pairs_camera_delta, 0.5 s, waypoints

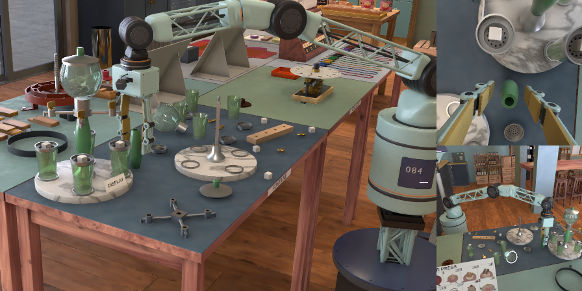R -253 -9 1819, -5 93 36, -81 -25 53, 73. Camera 738, 5 -93 -36

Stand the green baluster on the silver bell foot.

position x=-1 y=+4 z=+2 rotation rx=+0.0 ry=+0.1 rz=-0.2 grip=-37
